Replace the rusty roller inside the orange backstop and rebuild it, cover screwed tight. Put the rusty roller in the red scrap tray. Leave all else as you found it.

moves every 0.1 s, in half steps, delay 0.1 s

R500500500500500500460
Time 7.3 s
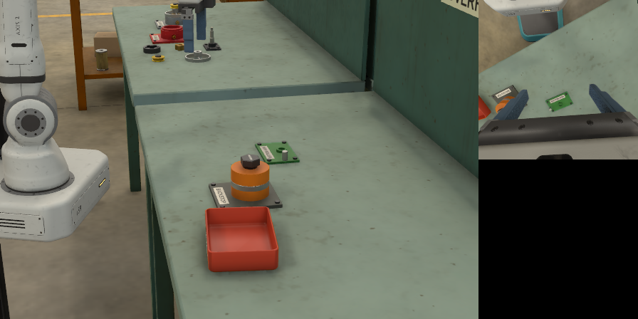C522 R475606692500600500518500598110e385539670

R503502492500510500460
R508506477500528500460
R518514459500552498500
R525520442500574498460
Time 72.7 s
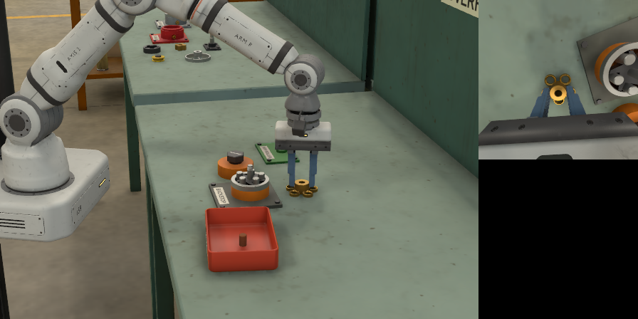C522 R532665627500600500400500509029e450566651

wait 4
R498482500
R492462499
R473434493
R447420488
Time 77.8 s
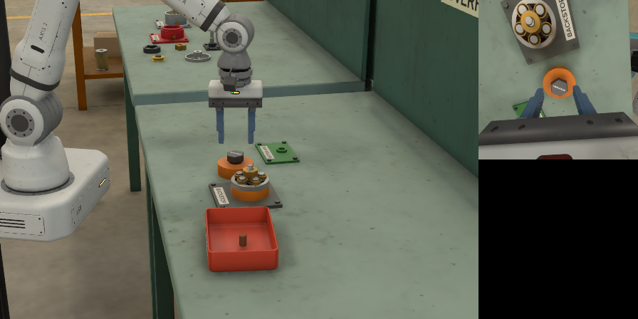C522 R498650651500600500400500503052e418545664

R499506504
hold
hold
R500518500
R502536500
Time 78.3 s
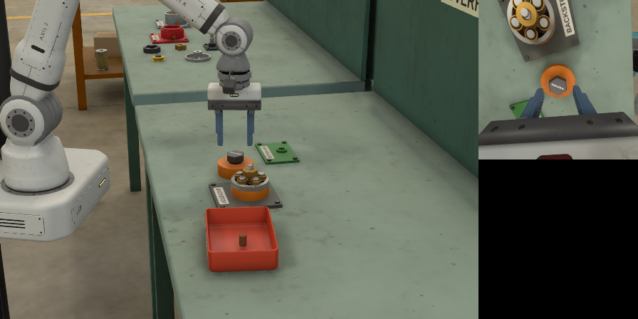C522 R498651652500600500400500503052e418545665

R502542500
R500534500
R500518500
hold
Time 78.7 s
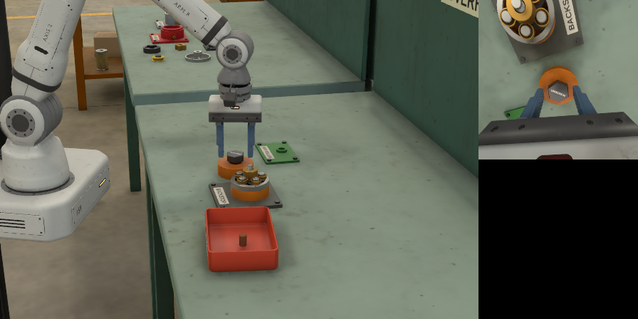C522 R498659652500600500400500503052e422546664

hold
R498498500500500500460
R498500500500500500460
R500500500500500500460
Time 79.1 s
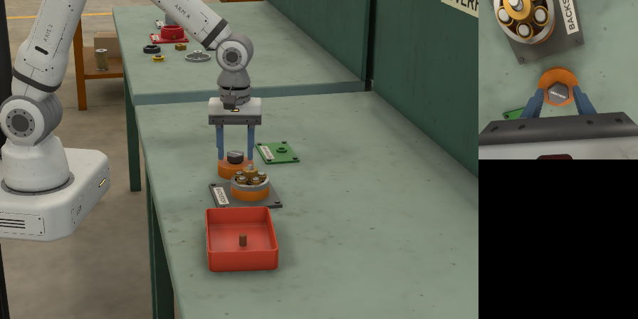C522 R498659652500600500400500503050e422547664

R500500500500500500460
R500500500500500500463
hold
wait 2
R500486498500494500500
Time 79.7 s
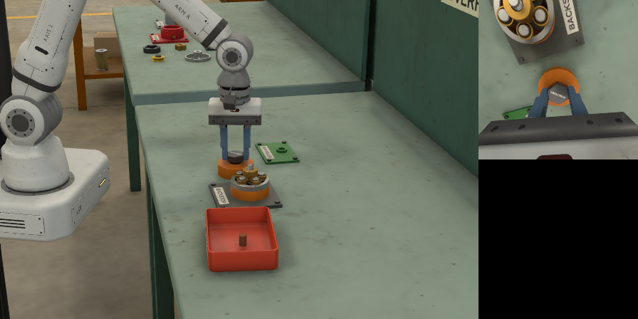C522 R498659652500600500400500503034e422547664

R501470494500484500500
R505448474500464500500
R510434455500446500500
R516432434500434500500
